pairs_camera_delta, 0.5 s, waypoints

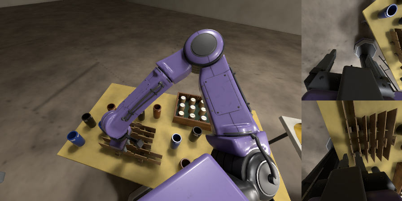R -120 214 540, 0 66 75, 28 -72 64, 24. L -489 243 317, 0 66 75, 87 -36 32, 94. Base. Head -29 49. Camera 701, 0 -66 -75

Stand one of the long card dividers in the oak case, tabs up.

R: position x=+0 y=+48 z=+54 rotation rx=+0.5 ry=+0.0 rz=+0.0 | L: position x=+0 y=+0 z=+0 rotation rx=-0.1 ry=+0.0 rz=+0.0 | base forward=+0 left=+0 turn_left=+0.0 | head pan=+0.1 tilt=+0.0
